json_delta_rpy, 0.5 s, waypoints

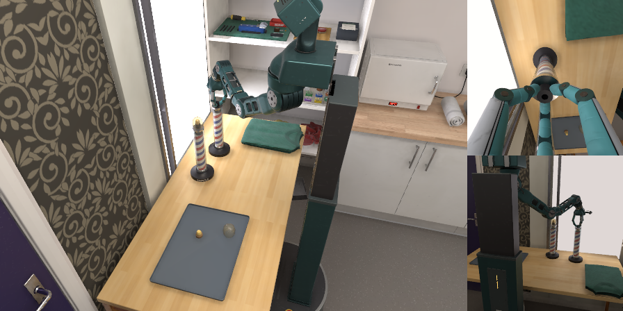R 499 -424 333, 0 0 -100, -81 59 0, 19, tips 0 -18 152, 15 9 151, -15 9 151. Base. Camera -56 1059 1271, 23 -73 -64, -96 -29 -1

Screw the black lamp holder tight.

{"arm": {"position": {"x": -0.6, "y": -0.3, "z": 1.2}, "rotation": {"roll": 0.0, "pitch": 0.0, "yaw": -0.5}, "grip": 0.16, "thumb": {"thumb_x": 0.0, "thumb_y": -2.4, "thumb_z": 0.2}, "index": {"index_x": 2.2, "index_y": 1.7, "index_z": 0.3}, "middle": {"middle_x": -2.2, "middle_y": 1.7, "middle_z": 0.3}}, "base": {"forward": 0.1, "left": 0.0, "turn_left": 0.0}}
